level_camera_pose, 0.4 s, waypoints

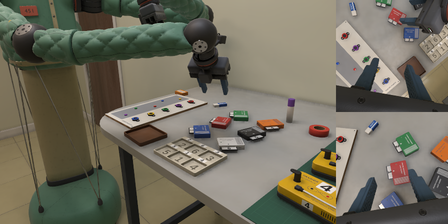R 138 210 785, 27 82 50, 88 0 -48, 59. L -16 67 853, 30 95 -7, -24 0 -97, 48. Camera 1141, -2 33 94, 100 5 0
R534553446527582550588500452059 L496517463530595493476500403048

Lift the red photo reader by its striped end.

R534570446 L496534464
